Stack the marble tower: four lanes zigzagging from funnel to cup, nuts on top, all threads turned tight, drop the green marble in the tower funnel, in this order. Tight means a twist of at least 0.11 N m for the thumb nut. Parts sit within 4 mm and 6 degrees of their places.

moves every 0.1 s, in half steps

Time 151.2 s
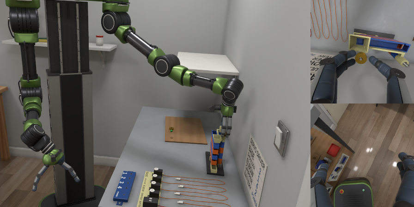C519 R403689504521587455410500456126t500412637i512587639m488587639e343620600 L588641556500600492507508599031t500525645i512477646m488477646e515571592

hold
L496496502
Lt500496500i500503500m500504500
L497496501500502500500t500488500i500511500m500511500
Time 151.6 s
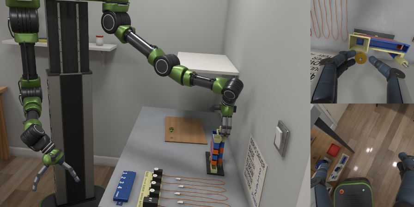C519 R403688504521587455410500456126t500412637i512587639m488587639e343620600 L588640556500600492507508599028t500523645i512478646m488478646e515570592

L497496501500506500500i500511500m500511500
L496496502500506500500t500500499i500500499m500501499
L496498502500510500500t500495496i500504497m500505497
L496498502500528500500t500485492i500510495m500512494
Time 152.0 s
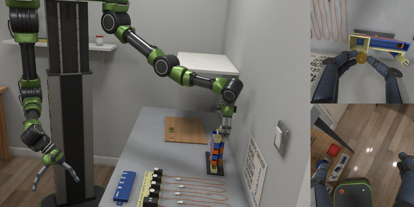C519 R403689504521587455410500456126t500412637i512587639m488587639e343620600 L588641556499600492512508599020t500518644i512482646m488481646e515571592

L499498502500550500500t500483492i500513495m500515494
L499496502498566499500m500514495
L499496502498570499500t500483493i500514495m500516494
L497494501498572499500i500515495m500517494
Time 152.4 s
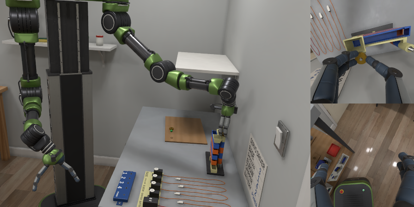C519 R403688504521587455410500456126t500412637i512587639m488587639e343620600 L588641556496600492548509587017t500516643i512483645m488481646e511579594

L497494501501572498500t500482492i500516494m500518493
L497494501501572498500t500481492
L497494501501568498500m500518493
L497494501498548499500
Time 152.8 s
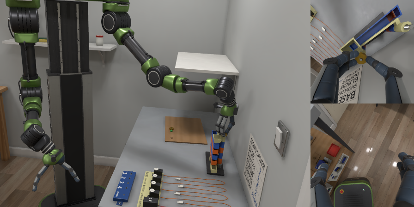C519 R403689504521587455410500456126t500412637i512587639m488587639e343620600 L588641556493600495580508560017t500517643i512484645m488482646e506586597

hold
hold
hold
hold
L496494502500510500500
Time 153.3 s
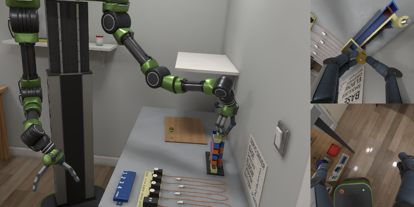C519 R403689504521587455410500456126t500412637i512587639m488587639e343620600 L588641556493600495583509554017t500517644i512484645m488482646e505588598

L497496501500522500500
L497496501500538500500
L497494501501550498500
L497494501499560497500
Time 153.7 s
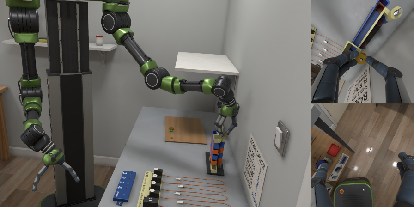C519 R403688504521587455410500456126t500412637i512587639m488587639e343620600 L588641556492600497594508533017t500517644i512484645m488482646e504590599

L497494501498564499500
L497496501498564499500
L497494501500564500500
L496494499500564500500
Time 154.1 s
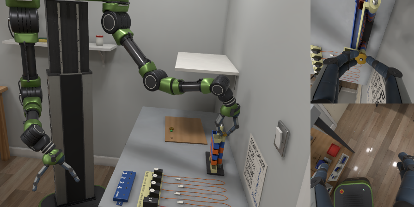C519 R403688504521587455410500456126t500412637i512587639m488587639e343620600 L588641556492600500600508495017t500517644i512484645m488482646e503593602

L496494499498562499500
L497496501498544499500
L497494501
hold
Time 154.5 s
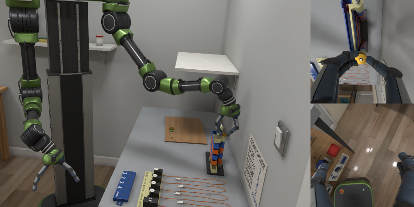C519 R403688504521587455410500456126t500412637i512587639m488587639e343620600 L588641555492600502596508472017t500517644i512484645m488482646e502594604

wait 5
L496492502
hold
hold
hold
Lt500490496i500508497m500509497
Lt500499500i500501500m500501500
Lt500501500i500499500m500499500
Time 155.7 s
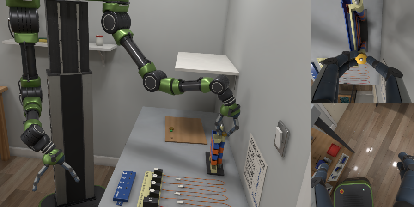C519 R403688504521587455410500456126t500412637i512587639m488587639e343620600 L588640556492600502596508472020t500518644i512483646m488481646e502594604

Lt500502500i500497500m500497500
Lt500503500i500496500m500496500
Lt500508500i500492500m500493500
Lt500509501i500492501
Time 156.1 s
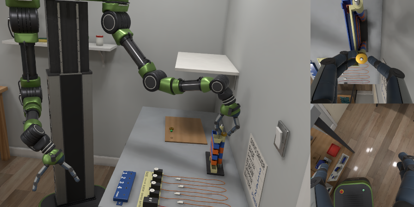C519 R403688504522587455410500456126t500412637i512587639m488587639e343620600 L588640556492600502596508472030t500524645i512477646m488476646e502594604

Lt500507501m500495500
hold
Li500498500
L497486501
L497466501
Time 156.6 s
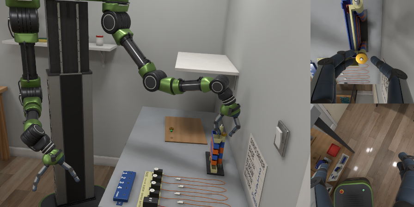C519 R403688504521587455410500456126t500412637i512587639m488587639e343620600 L588640556492600502595508471039t500529645i512473647m488472647e502594604

L491442506498482506500
L480420515494450515500
L468412534485420529500
L452416557474402538500
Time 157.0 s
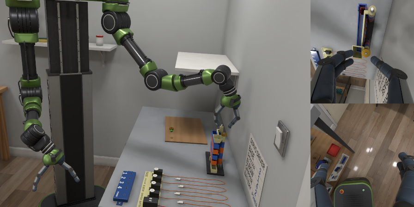C519 R403689504521587455410500456126t500412637i512587639m488587639e343620600 L586630557487599498598513488040t500529645i512472647m488472647e504592604

L444436578464394543500
L441460593457392541500
L449484600453392533500
L456506603453390523500
